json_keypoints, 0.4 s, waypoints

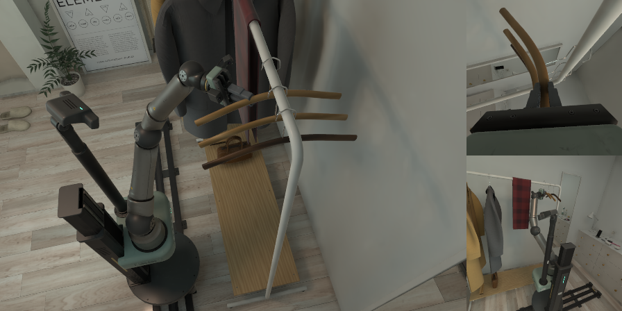R 497 -10 1357, 61 -77 20, -23 7 97, 15. Base. Camera 354 -625 2085, 8 52 -85, 98 -20 -4
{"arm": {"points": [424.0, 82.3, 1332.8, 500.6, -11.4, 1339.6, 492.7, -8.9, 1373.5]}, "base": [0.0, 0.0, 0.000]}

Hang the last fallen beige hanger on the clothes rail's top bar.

{"arm": {"points": [421.8, 88.1, 1322.7, 496.8, -5.8, 1331.0, 492.1, -5.5, 1350.7]}, "base": [0.0, -0.4, 0.000]}
